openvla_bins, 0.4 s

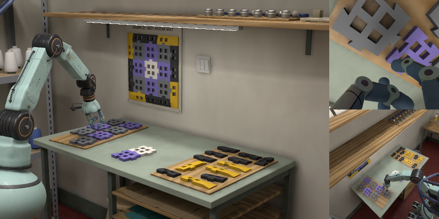R -361 87 2495, 10 91 41, 43 -41 80, 30, tips 0 29 102, 18 10 147, -18 10 147. Base. Camera 749, 0 -97 -23

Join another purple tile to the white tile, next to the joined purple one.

128 128 128 128 128 128 54 128 128 128 128 128 128 128 128 128 157 176 112
